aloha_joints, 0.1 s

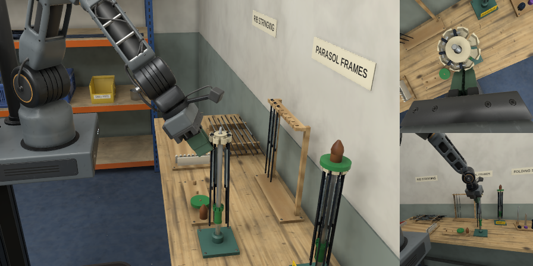R joints 42 17 118 47 18 114, 447 -296 266, 53 -18 -83, -31 -95 0, 2. Torso joints 523. Camera 296 -1070 654, 17 90 -41, 98 -18 0
[0.740, 0.299, 2.064, 0.816, 0.317, 1.995, 0.02, 0.523]

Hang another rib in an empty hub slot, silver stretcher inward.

[0.702, 0.286, 2.084, 0.666, 0.240, 2.264, 0.00, 0.523]
